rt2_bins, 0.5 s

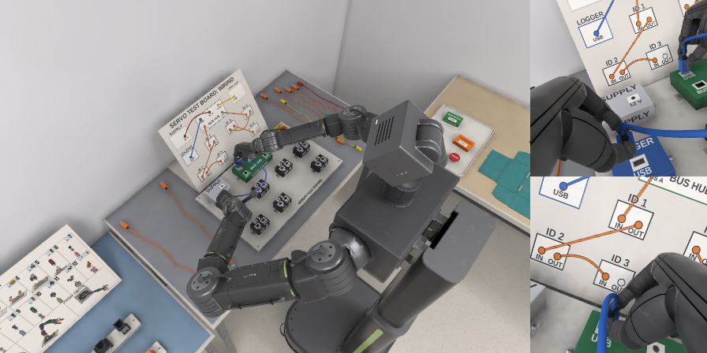R 645 -43 852, 8 41 -91, 100 -7 6, 3, tips 13 27 104, 13 46 106, 6 38 52, -8 36 47, -18 35 43. L 528 99 879, 9 -40 -91, -100 -6 -7, 2, tips 12 -28 104, 14 -48 105, 6 -38 52, -8 -36 47, -18 -35 43. Base. Camera -27 519 2067, 38 -40 -84, -75 -67 -2

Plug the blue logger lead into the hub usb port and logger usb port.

0 128 128 128 128 128 128 255 127 128 128 128 128 128 128 128 128 128 128 128 128 128 128 128 128 128 128 128 128 255 128 128 128 128 128 128 128 128 128 128 128 128 128 128 128 128 128 128
